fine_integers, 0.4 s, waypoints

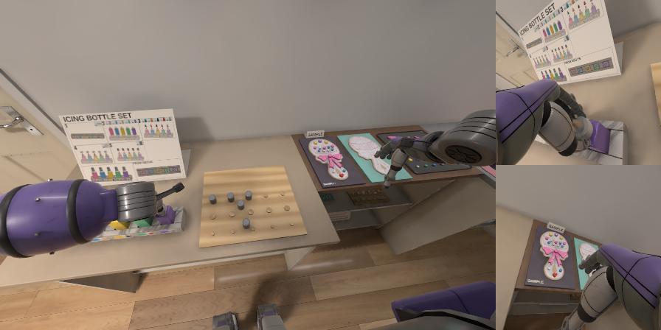R 332 -450 1062, 0 0 -100, 88 -48 0, 96, tips 15 -12 123, 21 106 124, 4 106 125, -13 107 122. L 376 232 938, 0 1 -100, -82 -58 0, 25, tips 15 -24 124, 24 -64 126, 6 -64 125, -10 -41 58. Base. Camera 85 -12 1429, 65 -10 -75, -15 -99 0
33206,-44964,106202,-27004,-15976,-6,9600,1496,-1206,12306,2110,10566,12424,396,10633,12532,-1253,10669,12162,37564,23183,93750,-27864,14398,110,2497,1487,-2408,12398,2425,-6446,12585,567,-6365,12500,-995,-4125,5766,0,0,0

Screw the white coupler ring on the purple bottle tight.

33216,-44982,106192,-27006,-15976,6,9600,1492,-1200,12307,2113,10562,12425,393,10631,12533,-1256,10666,12164,37392,23124,93642,-18988,25050,50,1013,1883,-5773,11207,2125,-4446,11885,533,-4860,11802,-995,-4225,5566,-1,-4,0
